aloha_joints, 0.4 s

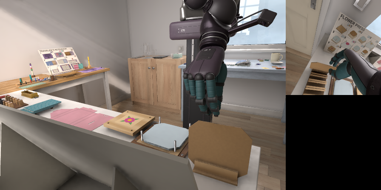R joints -41 59 -27 102 -13 -8 64, 580 161 170, 2 15 -99, 96 -26 -2, 13, tips 15 33 124, 24 60 125, 6 61 125, -10 40 66, -21 39 60. Torso joints 857. Base. Camera 974 199 331, -83 -46 -31, -46 88 -6
[-0.715, 1.024, -0.467, 1.772, -0.221, -0.148, 1.117, 0.13, 0.015, 0.033, 0.124, 0.024, 0.060, 0.125, 0.006, 0.061, 0.125, -0.010, 0.040, 0.066, -0.021, 0.039, 0.060, 0.857, 0.000, 0.000, 0.000]

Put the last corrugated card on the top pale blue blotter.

[-0.729, 1.052, -0.474, 1.692, -0.340, -0.108, 0.995, 0.13, 0.015, 0.033, 0.124, 0.024, 0.061, 0.125, 0.006, 0.061, 0.125, -0.010, 0.040, 0.066, -0.021, 0.040, 0.059, 0.857, 0.000, 0.000, 0.000]
